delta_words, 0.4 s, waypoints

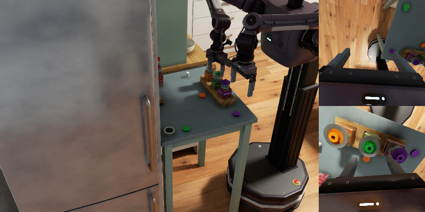R 275 1032 1663, 2 100 2, 66 0 -75, 74. L 322 863 1262, 0 100 0, -42 0 91, 110. Base. Camera 2058, -2 60 80, 100 3 0

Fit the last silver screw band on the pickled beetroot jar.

R left 55 down 21 near 66 tipaway 5 ccw 36 tipright 3 L left 1 down 1 near 1 tipaway 0 B500500500
